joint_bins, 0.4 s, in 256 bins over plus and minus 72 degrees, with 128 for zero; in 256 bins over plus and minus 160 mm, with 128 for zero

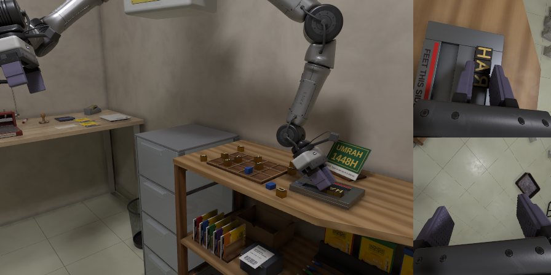R joints 46 21 -59 90 -120 82 -80, 517 -33 1203, 0 35 -94, 72 65 24, 94. L joints -22 55 -59 75 -21 -59 -13, 31 592 908, 15 70 -70, 98 -21 0, 25. Torso joints 717. Camera 889 738 1260, -81 -53 -26, -55 84 0

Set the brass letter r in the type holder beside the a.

128 128 128 128 128 128 128 255 128 127 128 127 128 129 128 0 128
